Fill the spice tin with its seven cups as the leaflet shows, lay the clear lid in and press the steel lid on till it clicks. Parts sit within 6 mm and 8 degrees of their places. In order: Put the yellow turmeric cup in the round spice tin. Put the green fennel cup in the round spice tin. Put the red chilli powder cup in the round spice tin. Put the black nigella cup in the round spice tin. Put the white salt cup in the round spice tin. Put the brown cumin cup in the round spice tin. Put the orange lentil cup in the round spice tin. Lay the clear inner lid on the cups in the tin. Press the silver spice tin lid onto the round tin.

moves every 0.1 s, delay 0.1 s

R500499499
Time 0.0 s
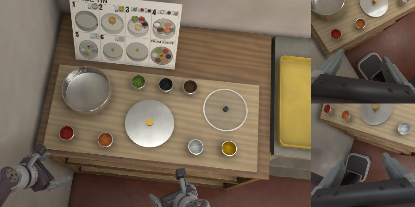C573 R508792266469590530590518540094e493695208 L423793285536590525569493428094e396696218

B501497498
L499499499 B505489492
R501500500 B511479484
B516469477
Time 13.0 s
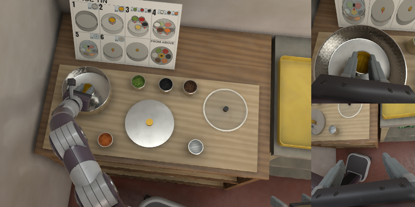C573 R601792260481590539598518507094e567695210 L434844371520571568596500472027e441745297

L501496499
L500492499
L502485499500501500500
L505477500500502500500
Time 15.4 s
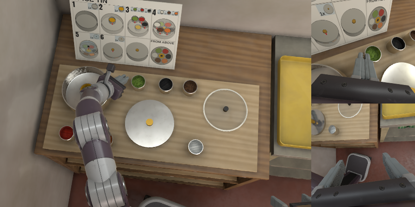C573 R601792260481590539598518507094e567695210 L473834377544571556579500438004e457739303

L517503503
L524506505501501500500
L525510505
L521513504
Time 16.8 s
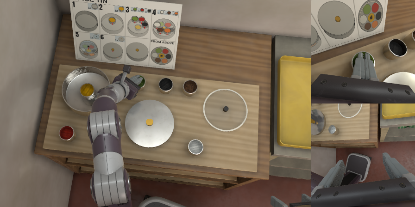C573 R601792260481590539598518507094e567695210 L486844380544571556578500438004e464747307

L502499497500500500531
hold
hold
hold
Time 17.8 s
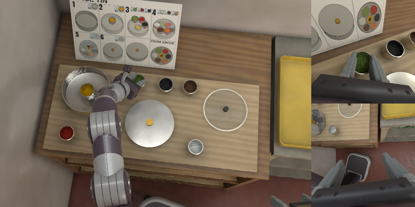C573 R601792260481590539598518507094e567695210 L486841379544571555578500438033e465745306

L482468500500494500500
L472470500500491500500
L462475500500487500500
L454481501500485500500
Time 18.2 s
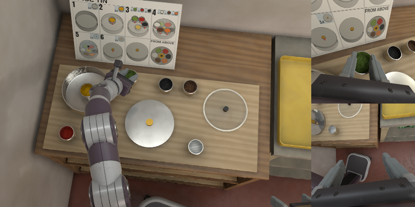C573 R601792260481590539598518507094e567695210 L477829380537571560585500447033e462736302

L449487501500483500500
L447492501500482500500
L448496500500483500500
L449498500500483500500
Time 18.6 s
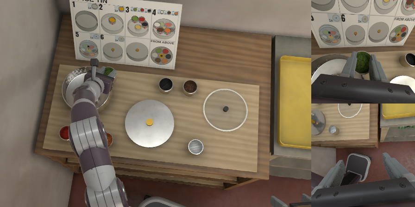C573 R601792260481590539598518507094e567695210 L455824381522571567595500470033e456732298

L454500500500484500500
L460501499500486501500
L468501499500489501500
L475501499501492500500
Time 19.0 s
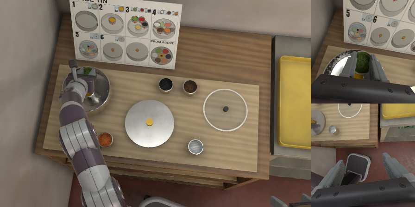C573 R601792260481590539598518507094e567695210 L436825381507571570600500491033e450733296

L483501499500494500500
L490499499500497501500
hold
L499499499
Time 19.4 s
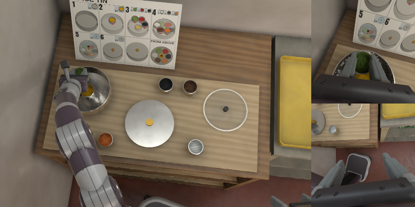C573 R601792260481590539598518507094e567695210 L429826381502571571600500498033e448734296

hold
hold
L500502501
L499506503
L498509505
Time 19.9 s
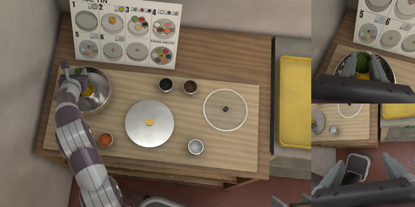C573 R601792260481590539598518507094e567695210 L429826382502571571600500498033e447735297

L497510507
L498509506
L499507504
L499510502
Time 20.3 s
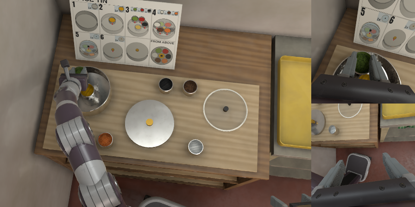C573 R601792260481590539598518507094e567695210 L428831385502571570600500498033e446740300

L500514500
L500515499
L501514498
L501512497
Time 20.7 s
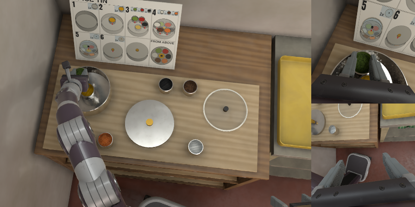C573 R601792260481590539598518507094e567695210 L428837385502571570600500498033e445745301

L501510498
L500508498
L500504499
hold
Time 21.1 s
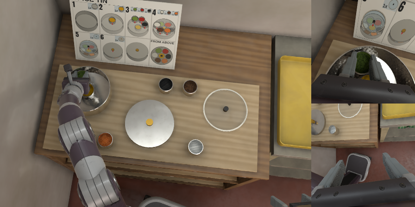C573 R601792260481590539598518507094e567695210 L428843385502571570600500498033e445750302

L501500498
hold
hold
L500499499
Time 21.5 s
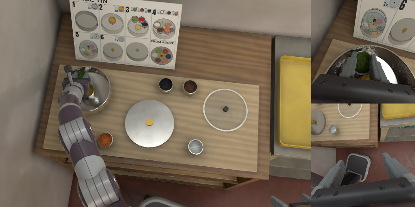C573 R601792260481590539598518507094e567695210 L428843385502571571600500498033e445750302

hold
L500499499500499500497
hold
L501498499
hold
L500497499
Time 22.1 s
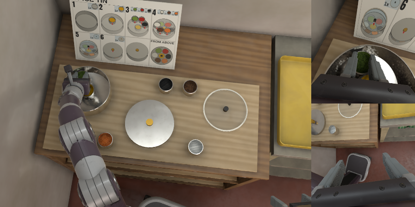C573 R601792260481590539598518507094e567695210 L428843385501571570600500498030e445750302

L500494499
L500488499
L501480498
L501476495500501500477
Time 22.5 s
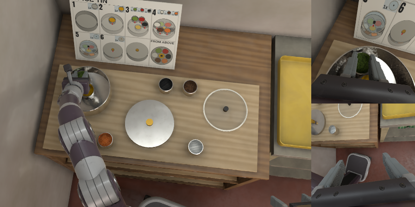C573 R601792260481590539598518507094e567695210 L428841385501571571600500499030e446748301

L501477486
L501481475
L502486463
L502492453
